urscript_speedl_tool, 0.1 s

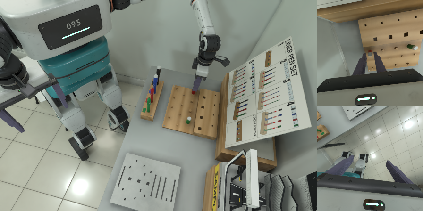R -318 555 319, 0 100 0, -75 0 -66, 128. L 239 751 628, 0 100 0, -24 0 -97, 29. Base. Camera 817, 6 83 56, 100 -7 0

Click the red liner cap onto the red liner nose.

speedl(in_tool([0.000, 0.000, 0.000, 0.00, 0.00, 0.00]), a=5) # right
rq_move(0) # right
speedl(in_tool([0.002, -0.003, 0.063, 0.00, 0.00, 0.00]), a=5) # left
rq_move(198) # left
set_base([0.000, 0.000, 0.00])
